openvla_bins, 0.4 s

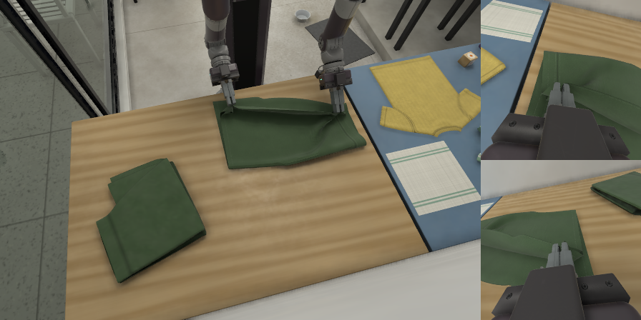R -32 -203 968, 25 97 -4, -96 25 -12, 5. L 339 -178 962, 18 97 18, -98 20 -9, 5. Base. Camera 841, -1 -45 -89

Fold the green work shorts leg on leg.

125 123 144 119 130 126 19 126 124 136 122 129 128 12 128 128 128
